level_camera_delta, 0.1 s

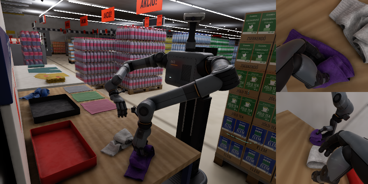R -84 435 933, 16 94 -30, 44 -34 -83, 50, tips 17 13 123, 27 80 125, 6 80 125, -16 80 121. L 49 497 691, 35 82 44, 51 -57 65, 20, tips 16 -28 123, 25 -65 124, 6 -65 124, -14 -64 121. Base. Camera 537, 1 29 96, 100 -4 0

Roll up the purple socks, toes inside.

R500500500500500500501t500500500i500500500m500500500r500500500 L497498497499500502509t500507500i501493500m500493500r499492500
